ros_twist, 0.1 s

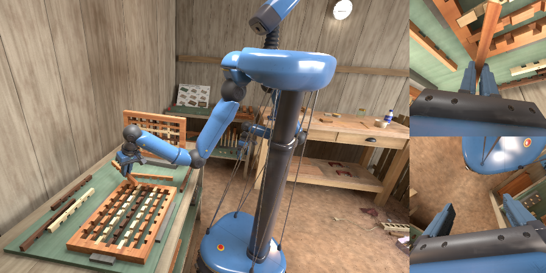R 185 -200 800, 0 0 -100, 0 100 0, 94. L 398 584 928, 28 5 -96, 8 99 8, 13. Base. Camera -377 1008 1472, 56 -74 -38, -78 -62 6

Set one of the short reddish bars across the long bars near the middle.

right_twist: {linear: {x: 0.000, y: 0.000, z: 0.000}, angular: {x: 0.00, y: 0.00, z: 0.00}}
right_gripper: {position: 0.094}
left_twist: {linear: {x: -0.200, y: 0.046, z: -0.017}, angular: {x: -0.09, y: -0.01, z: 0.72}}
left_gripper: {position: 0.000}
cmd_vel: {linear: {x: 0.000, y: 0.000}, angular: {z: 0.00}}
